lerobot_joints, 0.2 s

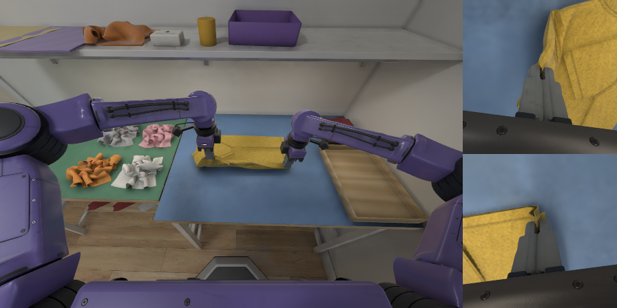R joints 106 52 69 103 -52 -96 -11, 504 -229 43, -1 0 -100, -100 3 1, 4. L joints 118 27 66 96 -38 -93 -3, 498 81 107, -1 0 -100, 100 -3 -1, 4. Torso joints 604. Base. Head 0 50. Camera 127 0 556, 64 0 -77, 0 -100 0
{"right_j1.pos": 106.1, "right_j2.pos": 51.9, "right_j3.pos": 69.2, "right_j4.pos": 102.9, "right_j5.pos": -52.3, "right_j6.pos": -96.5, "right_j7.pos": -10.6, "right_grip.pos": 4, "left_j1.pos": 117.9, "left_j2.pos": 27.3, "left_j3.pos": 65.6, "left_j4.pos": 96.0, "left_j5.pos": -38.0, "left_j6.pos": -93.1, "left_j7.pos": -3.2, "left_grip.pos": 4, "t1.pos": 604.2, "forward.pos": 0.0, "left.pos": 0.0, "turn_left.pos": 0.0, "pan.pos": 0.0, "tilt.pos": 50.0}

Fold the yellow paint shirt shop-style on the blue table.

{"right_j1.pos": 105.9, "right_j2.pos": 50.3, "right_j3.pos": 69.6, "right_j4.pos": 99.8, "right_j5.pos": -51.5, "right_j6.pos": -96.9, "right_j7.pos": -11.9, "right_grip.pos": 2, "left_j1.pos": 115.5, "left_j2.pos": 24.1, "left_j3.pos": 66.7, "left_j4.pos": 87.0, "left_j5.pos": -36.6, "left_j6.pos": -95.9, "left_j7.pos": -6.8, "left_grip.pos": 3, "t1.pos": 603.6, "forward.pos": 0.0, "left.pos": 0.0, "turn_left.pos": 0.0, "pan.pos": 0.0, "tilt.pos": 50.0}
